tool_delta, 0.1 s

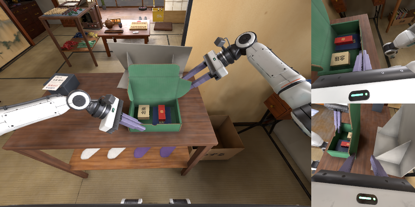R 143 384 446, -70 71 0, 0 0 100, 60. L -59 473 263, 71 70 1, 1 0 -100, 3. Base. Head 0 50. Camera 1276, 0 77 64, 100 0 0

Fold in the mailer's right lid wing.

R498466497500500500501 L500500501500500500497 B500500500 E499500
